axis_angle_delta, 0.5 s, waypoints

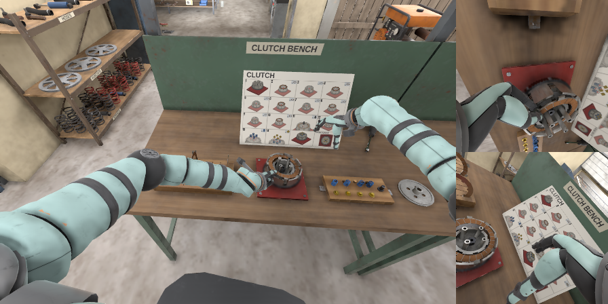R 643 -233 217, 0 0 -100, 83 56 0, 81, tips 13 -10 103, 18 89 104, 3 90 105. L 542 -77 95, 76 -64 -7, 10 2 99, 0, tips 15 -32 104, 16 -43 105, 6 -38 52. Base. Head 11 47. Camera 75 14 704, 66 13 -74, 19 -98 0

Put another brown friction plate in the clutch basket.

right position: 0.0 0.0 0.0; thumb: 0.0 0.0 0.0; index: 0.0 0.0 0.0; middle: 0.0 0.0 0.0
left position: 0.0 0.0 -0.2; rotation: 0.01 -0.23 0.97 0.1; thumb: -0.1 0.0 0.0; index: 0.0 0.1 0.0; middle: 0.0 0.0 0.0
base: 0.0 0.0 0.0
head: 0.0 -0.1
